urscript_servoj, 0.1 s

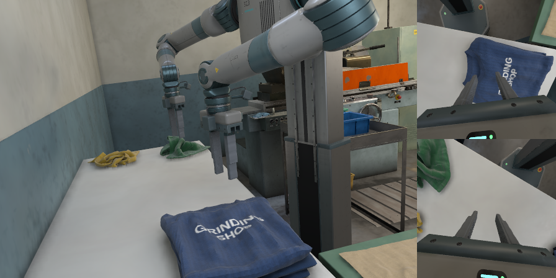R joints 49 79 -90 139 -127 71 -113, 309 -376 994, 0 0 -100, 0 100 0, 54. L joints 71 42 -102 123 64 -78 85, 450 183 993, 0 0 -100, 0 100 0, 54. Torso joints 940. Base. Camera 907 886 1287, -50 -84 -23, -84 53 -11
servoj([0.8607, 1.3739, -1.5703, 2.4288, -2.2128, 1.2442, -1.9787]) # right
rq_move(148) # right
servoj([1.2392, 0.7374, -1.7808, 2.1474, 1.1137, -1.3582, 1.4849]) # left
rq_move(148) # left
set_torso([0.940])
set_base([0.000, 0.000, 0.0000])

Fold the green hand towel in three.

servoj([0.8601, 1.3751, -1.5706, 2.4295, -2.2139, 1.2427, -1.9786]) # right
servoj([1.2393, 0.7371, -1.7811, 2.1493, 1.1122, -1.3594, 1.4871]) # left
set_base([-0.019, -0.059, -0.0618])
